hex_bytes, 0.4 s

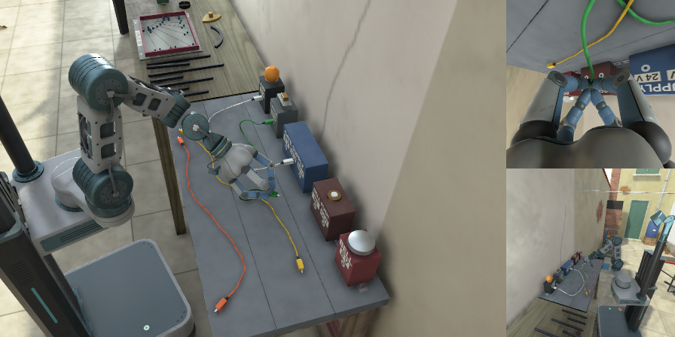R 40 882 795, 73 63 -27, 66 -55 52, 8, tips 0 -19 155, 18 0 156, 0 8 151, -9 0 151. Camera 990, 0 71 70, 100 0 0

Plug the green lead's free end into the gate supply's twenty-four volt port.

A398ED77F621A025C8FFF800800800800800800800800800800800800
